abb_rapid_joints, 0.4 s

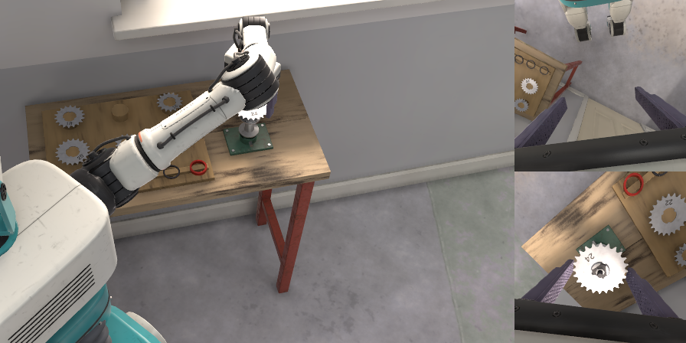R joints 42 128 -83 82 -58 60 -148, 96 -748 149, 1 -9 -100, 99 13 0, 98. L joints 141 3 -106 79 -38 91 -111, 371 -37 394, 0 0 -100, 0 100 0, 128. Torso joints 332. Camera -546 211 1403, 32 -51 -80, -79 -61 7
T_ROB_R: MoveAbsJ [41.9,127.7,-82.9,82.2,-57.8,59.8,-148.1], vmax, fine, tool0;
T_ROB_R: g_MoveTo 98.3;
T_ROB_L: MoveAbsJ [140.8,3.0,-106.1,79.1,-38.3,90.7,-111.1], vmax, fine, tool0;
T_ROB_L: g_MoveTo 128.0;
Set_torso [331.9];

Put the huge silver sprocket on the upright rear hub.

T_ROB_R: MoveAbsJ [42.6,125.7,-85.8,82.2,-58.2,56.7,-147.7], vmax, fine, tool0;
T_ROB_R: g_MoveTo 86.0;
